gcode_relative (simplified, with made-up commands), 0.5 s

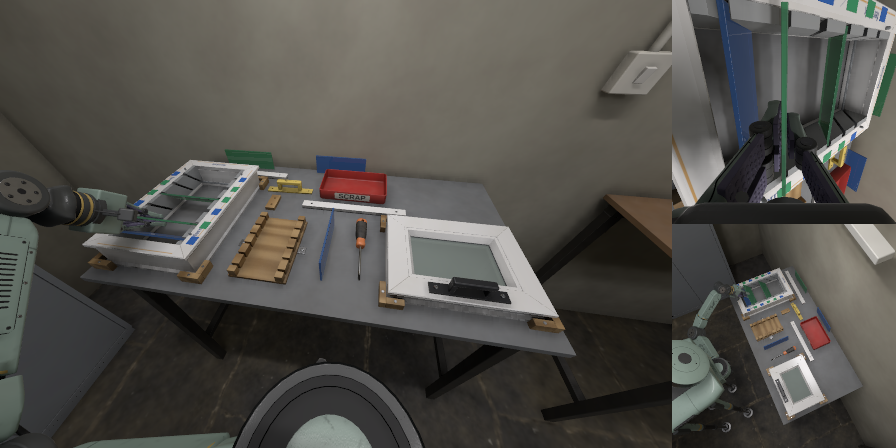R 687 429 100, 63 -15 -76, 74 -17 65, 4. Base. Head -4 44. Camera 238 -5 488, 72 -5 -70, -7 -100 0

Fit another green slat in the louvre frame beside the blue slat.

G91 G1 X14.9 Y-4.4 Z-17.6 A0.0 B0.0 C0.0 S0.0
